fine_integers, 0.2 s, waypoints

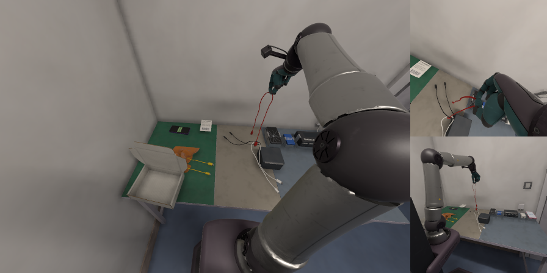R 582 -66 427, -3 4 -100, 99 -11 -3, 0, tips 17 38 107, 19 49 108, 7 45 63, -10 43 56, -22 42 51. Base. Camera 22 161 729, 68 7 -73, 10 -100 0
58225,-6638,42711,-23024,-20639,-45,0,1735,3802,10678,1945,4898,10778,666,4508,6265,-999,4280,5603,-2175,4155,5121,0,0,0

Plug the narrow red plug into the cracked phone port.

53163,-3745,42699,-23002,-20631,-11,0,2152,6356,8739,2486,2712,8752,662,4436,6332,-1029,4235,5626,-2114,4083,5141,-9,14,-1
